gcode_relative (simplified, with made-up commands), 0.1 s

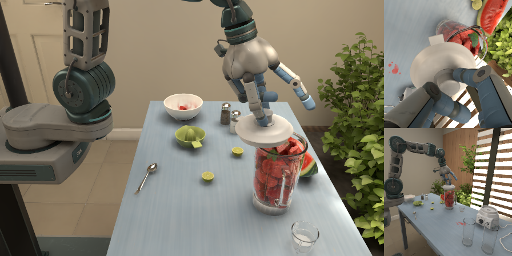R 640 -142 293, 33 -9 -94, 91 -24 34, 46, tips 0 28 121, 24 0 161, 0 93 158, -25 0 161. Camera 497 -753 610, -1 86 -51, 100 1 0

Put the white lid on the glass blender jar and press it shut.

G91 G1 X12.0 Y8.2 Z-2.5 A0.0 B-0.1 C1.3 S46.2
